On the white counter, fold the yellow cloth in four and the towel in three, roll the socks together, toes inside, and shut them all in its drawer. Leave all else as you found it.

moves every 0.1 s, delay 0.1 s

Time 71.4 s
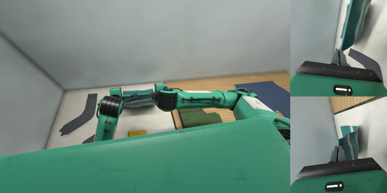C558 R518633339491573568508568427004e613611312 L465634333492573568508569428004e440654230

R504536459 L504536460e484492442
R504536459 L504536459499500499500e483489444
R504535458499500500500 L504535458e483485446
R505534458498500500500 L504534458499500500500e484482449
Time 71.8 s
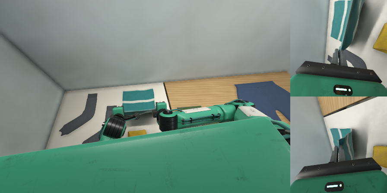C558 R520650322492574566509567426004e615619302 L467650316493574566509567426004e433651205

R505534457 L505534457498500500500e485479453
R505534457498500500500 L505534457e486477456
R504532458 L505533458499500499500e487477460
R504529462 L504530462499500499500e489479467
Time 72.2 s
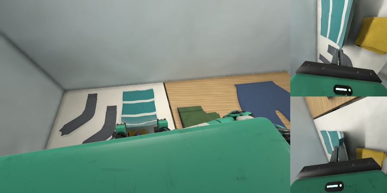C558 R523666304492576565508565425004e616626291 L469666298493576565509565425004e426642183

R503522471499500499500 L503522471499500500500e493484478
R502514482 L502514482499499500500e496490487
R501507491 L500507492e499495494
L500502497
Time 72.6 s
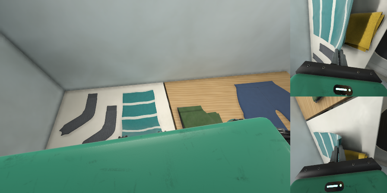C558 R524676292492577564509564424004e616630284 L471676286493576564509565424004e423635173

hold
hold
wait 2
R500499500 L500499500
R501499500
